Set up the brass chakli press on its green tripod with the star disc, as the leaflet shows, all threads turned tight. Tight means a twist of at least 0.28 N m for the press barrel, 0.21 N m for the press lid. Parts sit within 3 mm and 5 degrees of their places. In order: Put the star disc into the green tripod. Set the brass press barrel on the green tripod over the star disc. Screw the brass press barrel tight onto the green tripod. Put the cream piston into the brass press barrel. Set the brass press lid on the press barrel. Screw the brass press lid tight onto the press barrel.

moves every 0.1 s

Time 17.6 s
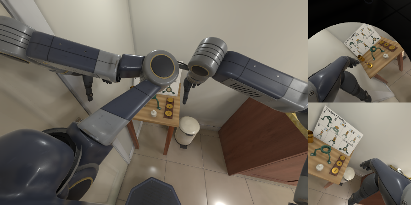C547 R537579339500600500534500594096t515488623i521606624m504606625r487607622l472604602e597544281 L443570336500600500466500406096t515512623i521394624m504394625r487393622l472396602e502538312

R500499499 L500499499
Rm500498500
Ri498500500m500481499r500489501l500498501
Ri496500500m500456485r500458494l502476507
Ri495500500m502445462r502437467l506446496
Rm502459456r503449447l507439468
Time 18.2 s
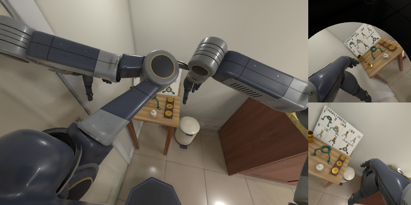C547 R537579339500600500534500594076t515488623i517605624m505552599r488550602l476562605e597544281 L443570336500600500466500406096t515512623i521394624m504394625r487393622l472396602e502538312

Ri498500500m502483469r502477457l505462455
Rl501489465
Rm500499494r500500496l500500486
Rm500500496r500500498l500501494
Rm500500497r500500498
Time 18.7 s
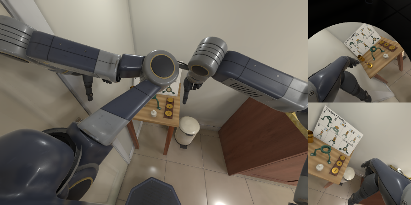C547 R537579339500600500534500594072t515488623i515605624m506544575r490539570l478539561e597544281 L443570336500600500466500406096t515512623i521394624m504394625r487393622l472396602e502538312

Rr500500498 Li501500500r500511501l500502501
Rr500500498 Li502500500m501500500r500542494l502524507
Li502500500m502500500r502563467l506554496
Lr503551448l507561468
Rr500501499 Lr502523457l505538455
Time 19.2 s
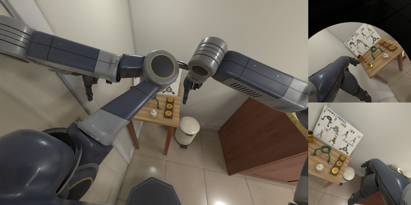C547 R537579339500600500534500594072t515488623i515605624m506544575r490539567l478539560e597544281 L443570336500600500466500406096t515512623i523394624m506394625r490460581l478459586e502538312

Ll501511465
Rr500501499 Ll500500486
Lr500500498l501500497
Lr500500498l501500498 B502498502
Lr500500498 B506492509
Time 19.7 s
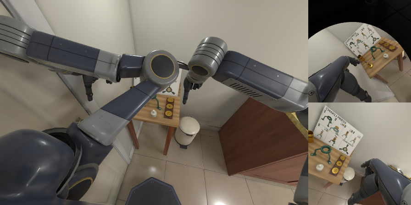C547 R537579339500600500534500594072t515488623i515605624m506544575r490540566l478539560e598544281 L443570336500600500466500406096t515512623i523394624m506394625r490461569l479462562e502538312

Lr500500498l500500498 B513483517
Lr500500498 B520475526
R505501500 Ll500500499 B526468533
Lr500499499l500499499 B531461540
Lr500499499 B535456545
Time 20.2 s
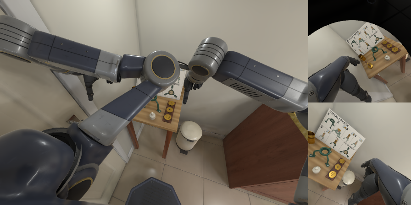C547 R537579340500600500534501594072t515488623i515605624m506544575r490540566l478539560e596544279 L443570336500600500466500406096t515512623i523394624m506394625r490460567l479461560e501538311

B538453550
L499500498 B541450553
B543449554
B543449554
B541450553
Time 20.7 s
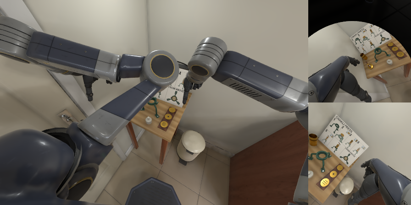C547 R537579340500600500534501594072t515488623i515605624m506544575r490540566l478539560e595544278 L443570336500600500466500406096t515512623i523394624m506394625r490460566l479461560e499538311

B539452550
B536456546
B532461541
B526467535
B520474527
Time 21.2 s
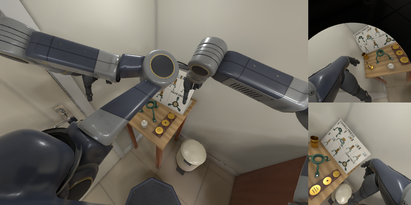C547 R536579339500600499534501594072t515488623i515605624m506544575r490540566l478539560e595544279 L442570335500600500466500406096t515512623i523394624m506394625r490460566l479461560e500538311

B514481519
B508489511
hold
hold
hold
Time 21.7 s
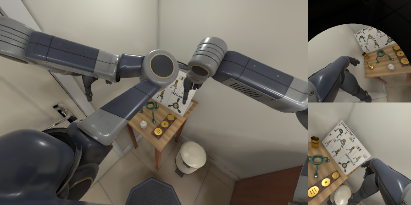C547 R536579339500600500534500594072t515488623i515605624m506544575r490540566l478539560e597544281 L442570335500600500466500406096t515512623i523394624m506394625r490460566l479461560e501538313

hold
hold
hold
hold
hold
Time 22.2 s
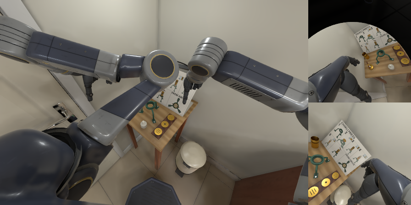C547 R537579339500600499534501594072t515488623i515605624m506544575r490540566l478539560e597544281 L443570336500600500466500406096t515512623i523394624m506394625r490460566l479461560e501538312

hold
R500507501500499500500t500507502i500493502 Lt500493501i500511501m500508500
R501516504500497500500t500512501i500489501 Lt500488501i500515501m500512500
R502527506500494500500t500511501i500489501 Lt500488501i501513500m500512500
R501536508500491500500t500511500i500488500e508521498 Lt500487500i501511500m500512500
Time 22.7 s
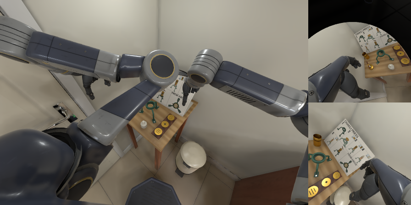C547 R537588342500600499528501596054t515499625i516593625m506544575r490540566l478539560e599548281 L443570336500600500466500406077t515500624i524410625m506406625r490460566l479461560e501538312

R498545509501490500500t500510500i500489500e506526499 Lt500489500i500505500m500511500
R494551509501490500500t500505500i500494500m500500499r500500499l501500499e504528500 Lt500494500i500505500m500505500
R488553507501489500500t501521499i501480499m500500497r500500497l501500497e500529503 Lt500499500i500501500
R483552506501489500500t500501500i500498500m500499500r500499500l501500500e494529505 Lt500490500i500506500m500504500r500500499l500500499
R477550503500489500500t501518498i501483498m500500499r500500499l500500499e491529506 Lt500498500i500501500m500503500l501500500
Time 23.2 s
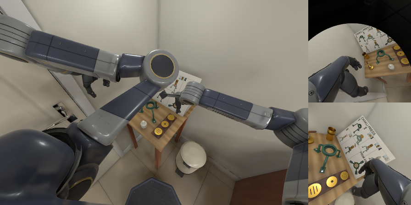C547 R531616346501600500508500600031t516514625i516577625m506543573r490540565l479539559e599562282 L443569336500600500466500406056t515488624i524418625m506416625r490460566l478461559e501538312

R474548500500489500500t499494500i499509500m500500501r500500501l500500501e488526507 Lt500488499i499506500m500506499r500500499l500500499
R473547499501489501500m500500501e487525506 Lt500503500i500498500m501500500r500500501l500500501
R476546499501490501500r500500501l500500501e488526504
R484539499501490500500e490521502
R490533499501491500500e495517499 Lm500499500l501500500
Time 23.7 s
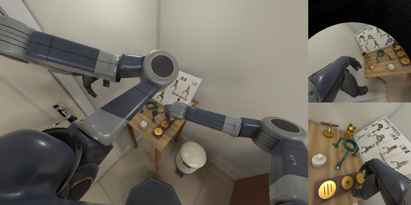C547 R520640346501600500488500599038t515511625i515584625m506543574r490540566l478539559e593576285 L443570336500600500466500406057t515489624i524416625m507417625r490460567l478461560e502538312

R496524499500493500500 Lr500500499
R499515499500495500500
R500507499
hold
hold
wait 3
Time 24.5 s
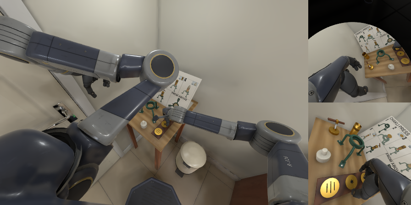C547 R519646346500600500482500598038t515510625i515584625m506543574r490540566l478539559e592580284 L443570336500600500466500406058t515490624i524416625m507416625r490460566l479461560e501538312

R500498499 L500499498
hold
L500499498
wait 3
L500499501
L501497504500499502500
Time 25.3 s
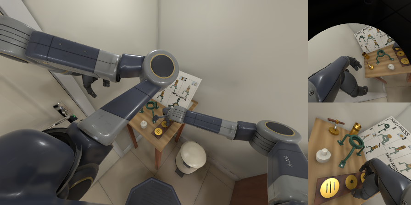C547 R519646347500600500482500598038t515510625i515584625m506543574r490540566l478539559e592580284 L443570336500600500466500406058t515490624i524416625m507416625r490460566l479461560e501538312

L502495508501497503500e506513500
L505493513502497504500e508518500
L507492518502497505500e509522500
L510490522503496505500e509526500
L514488526505496506500e506529500
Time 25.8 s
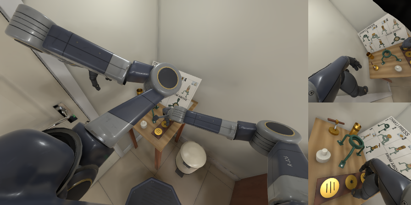C547 R519646347500600500482500598038t515510625i515584625m506543574r490540566l478539559e592580284 L445566345492600502472500404058t515490624i524416625m507416625r490460566l479461560e505548312

L519485530507496507500e506533499
L524483536510497507500e503539501
L529480541513498506500e498542503
L532478544515499504500e490540507
L532477544516500502500e484536510
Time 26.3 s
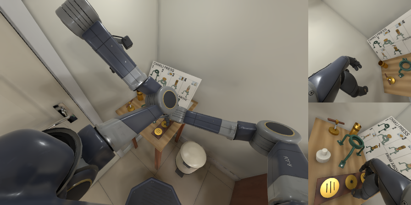C547 R519646346500600500482500598038t515510625i515584625m506543574r490540566l478539559e592580284 L459556366480596521476516404058t515490624i524416625m507416625r490460566l479461560e505568314

L531477542516502501500e478533513
L530479540516504500500e470530516
L528484538514506498500e463528518
L527491535512508496500e460524517
L527499532508509495500e455522516
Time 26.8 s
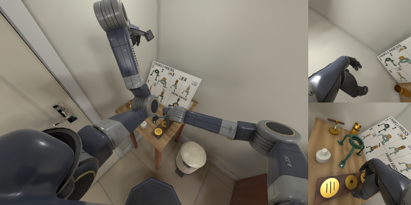C547 R519646346500600500482500598038t515510625i515584625m506543574r490540566l478539559e592580284 L476547389484588545469539413058t515490624i524416625m507416625r490460566l479461560e488582322

L526509528504509494500e453520513
L523520524499508493500e452518510
L520531521495508492500e450517507
L514539517492507492500e449515503
L506544512489504492500e451511500
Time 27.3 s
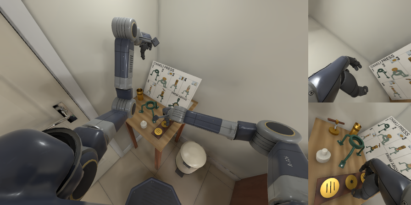C547 R519646346500600500482500598038t515510625i515584625m506543574r490540566l478539559e592580284 L490560402501591542461539416058t515490624i524416625m507416625r490460566l479461560e462591327

L498545508487502493500e454508498
R500500498 L491543504487500495500e457504497
L485539502488498498500e460501496
L481536500488497500500e464497496
L479533499489496501500e469496496
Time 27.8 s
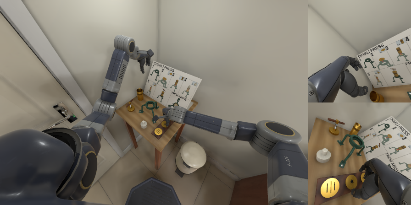C547 R519646346500600500482500598038t515510625i515584625m506543574r490540566l478539559e593580284 L485584404506598518465519409058t515490624i524416625m507416625r490460566l479461560e440593326

L478529497491496502500e473496495
L478525496492496502500e476495495
L480521496492496502500e480495495
L483518496494496502500e485495497
L486514496495497502500e488496497
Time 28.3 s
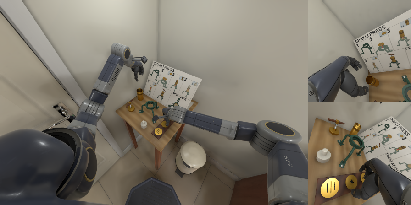C547 R519646346500600500482500598038t515510625i515584625m506543574r490540566l478539559e593580284 L474598402502600504472504404058t515490624i524416625m507416625r490460566l479461560e428591323

L490510497497498502500e492497498
L494505497498499501500e496498499
hold
hold
L501499499
hold
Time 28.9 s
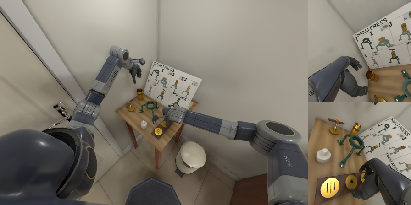C547 R519646346500600500482500598038t515510625i515584625m506543574r490540566l478539559e593580284 L471602402500600500473500404058t515490624i524416625m507416625r490460566l479461560e425591322

hold
hold
hold
L501498498
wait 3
R501506499
R501513499
R500520498
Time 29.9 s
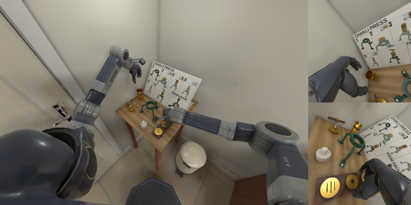C547 R519649346500600500482500598038t515510625i515584625m506543574r490540566l478539559e592582284 L471601401500600500473500404058t515490624i524416625m507416625r490460566l479461560e425591322

R500523498t500505500i500496500e496512498
R501520499i500495500e496509499
R501513499t500505500i500495500e498506499
R500506499t500504500i500495500e499504499
Rt500498500i500499500e499501500
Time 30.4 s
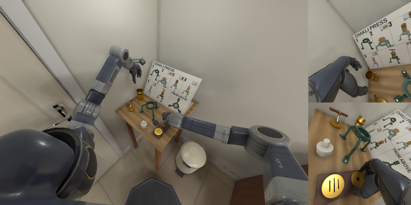C547 R519658346500600500482500598031t515515625i515579625m506543574r490540566l478539559e591586283 L471601401500600500473500404058t515490624i524416625m507416625r490460566l479461560e425591322

Rt500501500i500497500m500500499r500500499l500500499
Rt501502500i500498500m500500498r500500498l500500498
Ri501497500m500500497
R501500498t500503500i500497500r500501498
Rm500500498l501500499
hold
Rr500500499
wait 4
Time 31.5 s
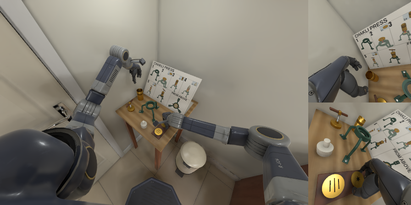C547 R519658346500600500482500598031t515515625i515578626m506543571r490541563l479539557e591586283 L471601401500600500473500404058t515490624i524416625m507416625r490460566l479461560e425591322

R501493499
R500484499
R499472500e504485503
R497464502500500501500e502480506
R491457509e494477511
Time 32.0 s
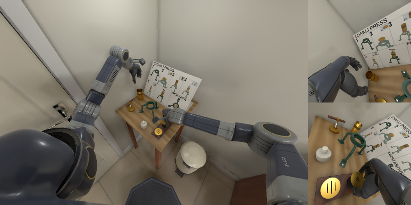C547 R518647347500600500482500598031t515515625i515578626m506543571r490541563l479539557e592580284 L471601401500600500473500404058t515490624i524416625m507416625r490460566l479461560e425591322

R484455515e487477514
R476462524e475480518
R470472531e464486520
R467482534e456491520
R467491533e455496516
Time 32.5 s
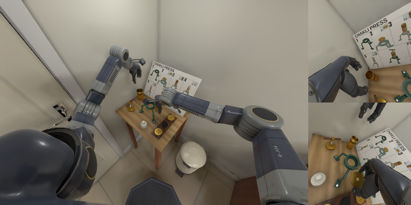C547 R505630361500600499482501598031t515515625i515578626m506543571r490541563l479539557e577571294 L471601401500600500473500404058t515490624i524416625m507416625r490460566l479461560e425591322

R472497528e459501511
R478500522e465502507
R485501516e473502504
R491501510e482502502
R497501504
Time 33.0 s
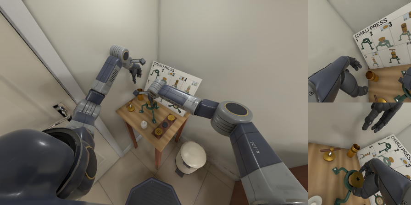C547 R494630373500600499482501598031t515515625i515578626m506543571r490541563l479539557e561571297 L471601401500600500473500404058t515490624i524416625m507416625r490460566l479461560e425591322

R500500500
hold
hold
R501503499
R501506500
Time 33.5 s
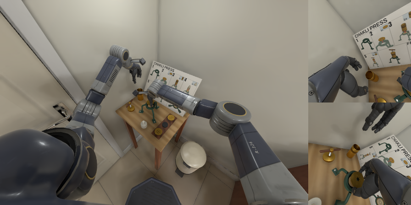C547 R494630374500600500482500598031t515515625i515578626m506543571r490541563l479539557e560571297 L471601401500600500473500404058t515490624i524416625m507416625r490460566l479461560e425591322

R501506500
R501505499
R501504498t500501500i500499500
R501503498t500499500i500501500
Rt500498500i500503500
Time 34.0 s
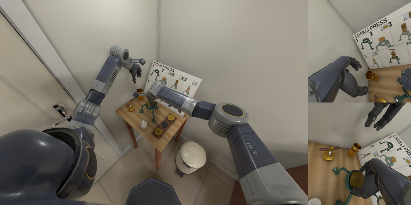C547 R494633374500600500482500598032t514514625i515578626m506543571r490541563l479539557e560573297 L471601401500600500473500404058t515490624i524416625m507416625r490460566l479461560e425591322

Rt500496500i500504500
Rt500496500i500505500
Ri500505500
Ri500504500
R500498499t500497500i500504500m500500501r500500501l500500501
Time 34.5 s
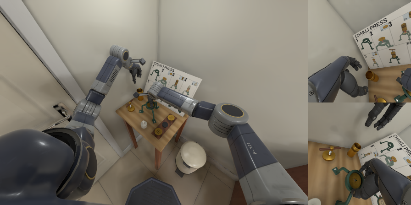C547 R494634374500600500482500598038t514510625i515584626m506543571r490541563l479539557e560573297 L471601401500600500473500404058t515490624i524416625m507416625r490460566l479461560e425591322

R501492498m500500502r500500502l500500502
R502485497t501497500m500500503
R508478491t500499500r500500502
R515475483501499500500i500499500l500500501e524487499 L501500499
R524476474501498500500m500500501e538488494 L502504503501500502500
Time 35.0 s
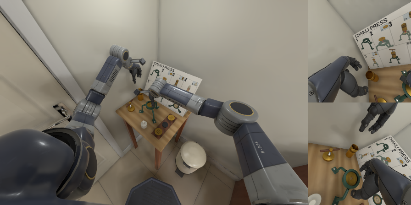C547 R497625370500600501482499598043t515507625i515586626m506543573r490541565l479539559e566569297 L471601401500600500473500404058t515490624i524416625m507416625r490460566l479461560e425591322

R530480466500497500500e544489490 L502511508501500505500
R534484462499497500500 L502520514502500508500
R535488460499496500500 L501527518503500510500
R535490460499496500500 L501535520503500510500
R535492459499496500500e543496474 L500540519503499510500
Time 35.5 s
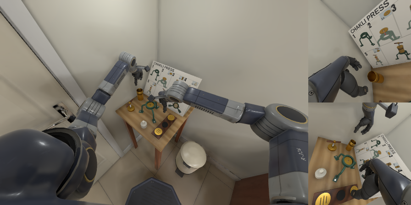C547 R514617351500600501476499597042t514507625i515586626m506543574r490541566l478539559e591566288 L471614410486599503473499404058t515490624i524416625m507416625r490460566l479461560e429592323

R535493459499496500500e541495471 L501538513504500510500
R536494459499496499500e539496468 L502531507504500510500
R536495459499496499500e537500464 L502523502503500508500
R535496460499497500500e534500461 L502513500502500506500
R534497461499497500500e533498457 L500506498
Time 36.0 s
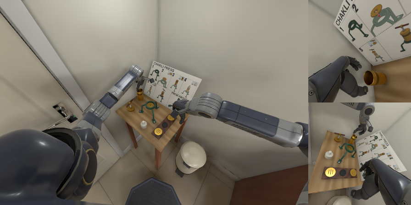C547 R533614330500600501469499595042t514507625i515586626m506543574r490541566l478539559e612564269 L470629415470595508474500404058t515490624i524416625m507416625r490460566l479461560e434595323

R532498463499496500500 L500502498501500501500
R526498469499496500500
R521498476499497500500
R515498483500498500500
R509499489
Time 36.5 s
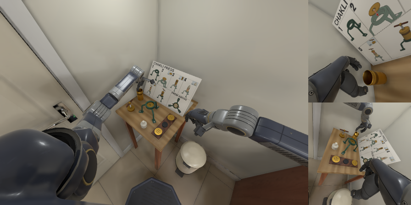C547 R546613315500600501464499593042t514507625i515586626m506543574r490541566l478539559e623565249 L470630415470595508474500403058t515490624i524416625m507416625r490460566l479461560e433596323

R504500494
hold
hold
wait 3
L499500499
R500499499500499500500
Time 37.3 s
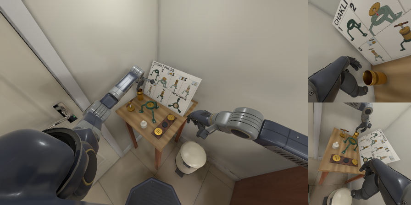C547 R547613314500600501464499593042t514507625i515586626m506543574r490541566l478539559e623565246 L470630415470595508474500404058t515490624i524416625m507416625r490460566l479461560e434596323

hold
hold
hold
L500506499
L500514499
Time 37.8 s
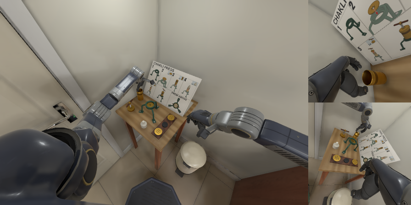C547 R547613314500600501463499593042t514507625i515586626m506543574r490541566l478539559e624565246 L470632415470595508474500403058t515490624i524416625m507416625r490460566l479461560e434596323

L500522499
L500525499t500496500i500504500m500504500
L500522498t500495500i500505500m500505500
L500514498i500505500m500505500e501501499
L500506499t500496500i500505500m500505500e500498501
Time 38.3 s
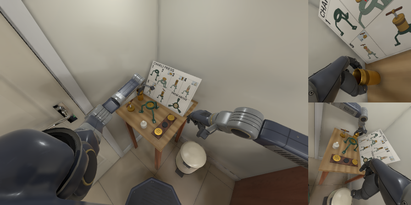C547 R547613314500600501463499593042t514507625i515586626m506543574r490541566l478539559e624565246 L470643415469595508474500403049t515486625i524421625m507421625r490460566l479461560e435600321

Lt500501500i500505500m500505500
Li500505500m500505500
L500500499t500497500i500501500m500501500
Lt501488499i499504500m500503499r500500498l500500498
Lt501480497i499507499m500506498r500500497
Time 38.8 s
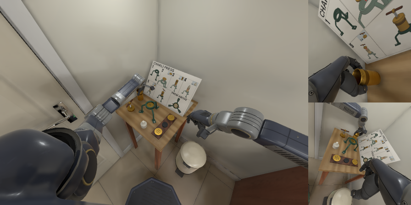C547 R547613314500600501463499593042t514507625i515586626m506543574r490541566l478539559e624565246 L470643415470595508474500403046t515486625i524424626m506424625r490460565l479461559e434600321

Lt501478496i499509498m500509497r500500497l500500497
Lt501478496i499512498m499511497r500500497
Lr500500497l501499498
Lr500500497l501499498
L499495499r500500497l501499498
L499489499t502478496l500500498
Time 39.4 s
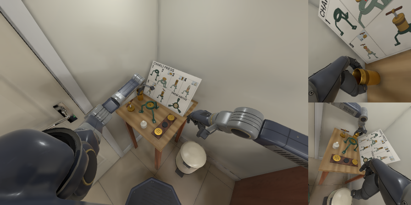C547 R547613314500600500463499593042t514507625i515586626m506543574r490541566l478539559e624565246 L470642415470595508474500403045t515485624i524425626m506425625r490460560l479460554e434600321

L500479499500498500500r500499497l500500498
L501469498500496500500
L503460496500493500500t501478496l500499498
L505453492500489500500
L509452486500487500500r500499499
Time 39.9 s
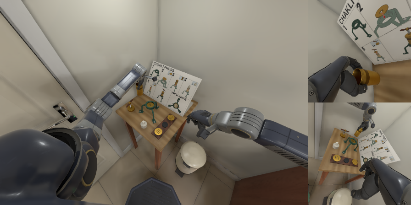C547 R547613313500600501463499593042t514507625i515586626m506543574r490541566l478539559e624565246 L472623413469595504487500401045t515485624i524425626m506425625r490459557l478459552e435594324

L512455479500486501500
L517463470500486501500e510485509
L521473463500486500500r499499499
L524484458500486500500
L525493456499485500500
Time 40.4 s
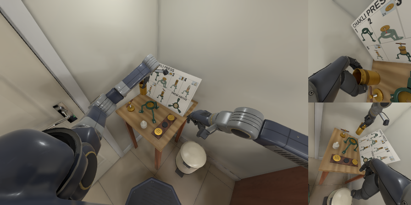C547 R547613313500600500463499593042t514507625i515586626m506543574r490541566l478539559e624565246 L482609395469595497513501401045t515485624i524425626m506425625r490458556l478459551e441589328

L524499457499485501500
L523501459499486501500
L523502466500488500500e511487506
L516504474500489500500e494460514
L507506481499489500500e492458513
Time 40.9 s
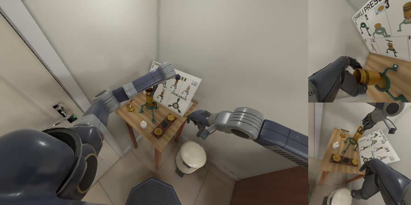C547 R547613313500600501463499593042t514507625i515586626m506543574r490541566l478539559e623565246 L492611377470595490535501406045t515485624i524425626m506425625r490458556l478459551e446584330

L502508487498491500500e499475507
L502508492499494500500e503490503
L501505496e503497501
Lt500478496m501510498r500499500e502500500
hold
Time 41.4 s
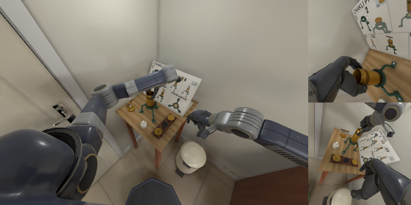C547 R547613313500600501463499593042t514507625i515586626m506543574r490541566l478539559e623565246 L493614374471595487542500409045t515485624i524425626m506425625r490458556l478459551e446578332

hold
hold
L500500500
L500502500
L500504500
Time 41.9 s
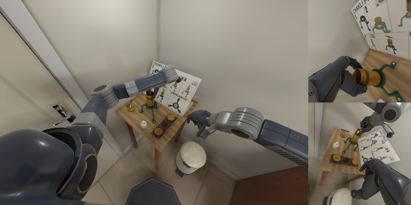C547 R547613313500600501463499593042t514507625i515586626m506543574r490541566l478539559e623565246 L494615374471595487542500409045t515485624i524425626m507425626r490457556l478459551e446578332

L500504499
L500504499
L500504499
L500503498
L501503499
